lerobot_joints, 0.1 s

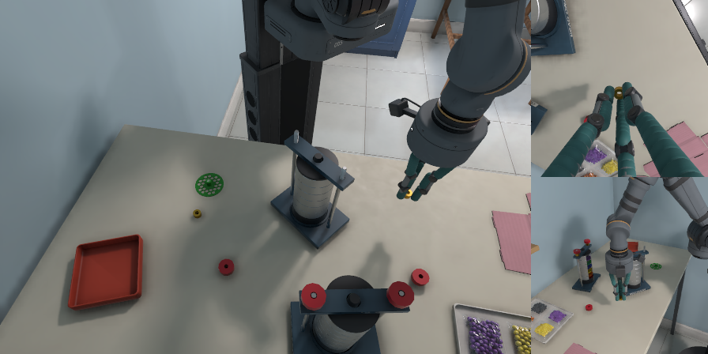R joints 20 -9 29 124 -9 31 -66, 506 -112 99, -1 -1 -100, -75 67 0, 16. Torso joints 796. Base. Camera 668 -539 657, -50 30 -81, 54 84 -2
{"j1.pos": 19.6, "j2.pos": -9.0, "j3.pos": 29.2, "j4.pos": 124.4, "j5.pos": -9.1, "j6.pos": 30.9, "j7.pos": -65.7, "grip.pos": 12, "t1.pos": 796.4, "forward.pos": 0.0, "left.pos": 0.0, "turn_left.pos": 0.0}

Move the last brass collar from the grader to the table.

{"j1.pos": 16.4, "j2.pos": -9.8, "j3.pos": 36.6, "j4.pos": 124.4, "j5.pos": -6.0, "j6.pos": 22.0, "j7.pos": -60.5, "grip.pos": 7, "t1.pos": 796.5, "forward.pos": 0.1, "left.pos": 0.1, "turn_left.pos": 0.0}
